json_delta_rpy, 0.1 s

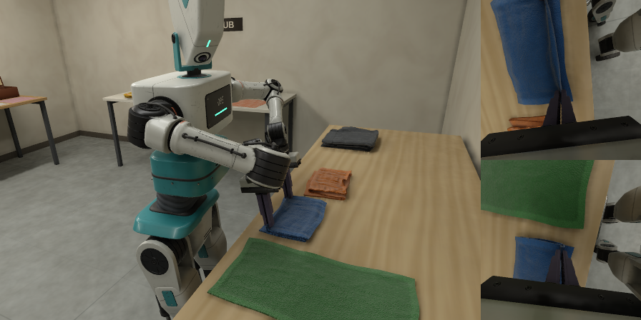R 290 24 832, 20 -3 -98, -97 13 -20, 5. L 318 240 830, 20 -3 -98, -97 12 -20, 4. Base. Camera 511 -926 1436, -29 88 -36, 95 30 -3

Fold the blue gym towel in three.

{"right": {"position": {"x": -0.5, "y": 0.1, "z": 0.4}, "grip": 0.19}, "left": {"position": {"x": 0.3, "y": -0.6, "z": 0.9}, "rotation": {"roll": 0.2, "pitch": 0.0, "yaw": 0.0}, "grip": 0.19}}
